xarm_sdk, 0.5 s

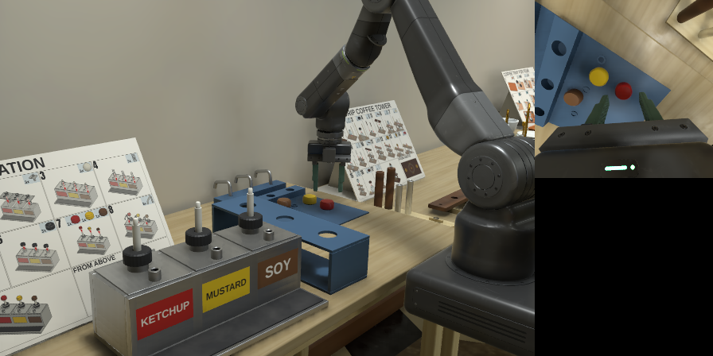R 573 -171 64, 0 0 -100, -80 -59 0, 54. Base. Camera -300 997 503, 66 -70 -28, -73 -69 1
arm.set_servo_cartesian([573.3, -171.3, 64.1, 179.8, 0.1, -53.5])
arm.set_gripper_position(418)
base.move(0.0, 0.0, 0.0)

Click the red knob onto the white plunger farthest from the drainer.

arm.set_servo_cartesian([573.4, -169.2, 48.1, 179.8, 0.0, -53.5])
